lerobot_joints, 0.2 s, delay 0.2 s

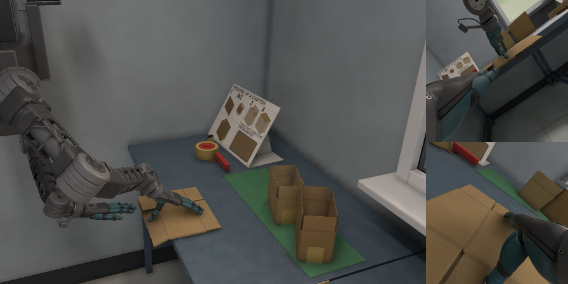R joints 44 55 -88 107 13 -53 82, 471 -227 794, -2 0 -100, 100 -1 -2, 96, tips 18 -31 114, 26 144 95, 3 158 96, -18 146 96. L joints -6 -1 -76 75 -73 -72 98, 264 -131 733, 44 0 -90, -90 0 -44, 30, tips 55 -104 75, 27 -144 97, 5 -154 102, -18 -145 97. Torso joints 430. Base. Camera 197 -1432 1652, 31 86 -41, 94 -33 1
{"right_j1.pos": 44.4, "right_j2.pos": 55.2, "right_j3.pos": -87.9, "right_j4.pos": 106.8, "right_j5.pos": 12.8, "right_j6.pos": -52.7, "right_j7.pos": 81.6, "right_grip.pos": 100, "right_thumb_x.pos": 17.7, "right_thumb_y.pos": -30.6, "right_thumb_z.pos": 114.0, "right_index_x.pos": 26.3, "right_index_y.pos": 144.2, "right_index_z.pos": 95.5, "right_middle_x.pos": 3.0, "right_middle_y.pos": 157.6, "right_middle_z.pos": 96.4, "right_ring_x.pos": -17.8, "right_ring_y.pos": 146.4, "right_ring_z.pos": 95.6, "left_j1.pos": -6.4, "left_j2.pos": -1.3, "left_j3.pos": -75.7, "left_j4.pos": 75.4, "left_j5.pos": -72.6, "left_j6.pos": -72.2, "left_j7.pos": 98.0, "left_grip.pos": 31, "left_thumb_x.pos": 55.3, "left_thumb_y.pos": -103.9, "left_thumb_z.pos": 74.7, "left_index_x.pos": 26.6, "left_index_y.pos": -143.8, "left_index_z.pos": 96.5, "left_middle_x.pos": 4.7, "left_middle_y.pos": -153.6, "left_middle_z.pos": 102.0, "left_ring_x.pos": -17.6, "left_ring_y.pos": -145.1, "left_ring_z.pos": 97.5, "t1.pos": 430.3, "forward.pos": 0.0, "left.pos": 0.0, "turn_left.pos": 0.0}

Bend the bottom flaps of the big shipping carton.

{"right_j1.pos": 42.3, "right_j2.pos": 54.8, "right_j3.pos": -88.5, "right_j4.pos": 105.8, "right_j5.pos": 8.9, "right_j6.pos": -51.8, "right_j7.pos": 83.7, "right_grip.pos": 100, "right_thumb_x.pos": 12.7, "right_thumb_y.pos": -15.0, "right_thumb_z.pos": 121.4, "right_index_x.pos": 27.8, "right_index_y.pos": 140.3, "right_index_z.pos": 100.5, "right_middle_x.pos": 11.2, "right_middle_y.pos": 151.2, "right_middle_z.pos": 104.9, "right_ring_x.pos": -17.8, "right_ring_y.pos": 142.2, "right_ring_z.pos": 100.6, "left_j1.pos": -6.2, "left_j2.pos": -1.5, "left_j3.pos": -76.0, "left_j4.pos": 74.6, "left_j5.pos": -73.5, "left_j6.pos": -72.4, "left_j7.pos": 98.9, "left_grip.pos": 31, "left_thumb_x.pos": 55.4, "left_thumb_y.pos": -104.3, "left_thumb_z.pos": 75.0, "left_index_x.pos": 26.6, "left_index_y.pos": -143.7, "left_index_z.pos": 96.5, "left_middle_x.pos": 4.3, "left_middle_y.pos": -152.7, "left_middle_z.pos": 101.8, "left_ring_x.pos": -17.6, "left_ring_y.pos": -144.9, "left_ring_z.pos": 97.8, "t1.pos": 429.1, "forward.pos": 0.0, "left.pos": 0.0, "turn_left.pos": 0.0}
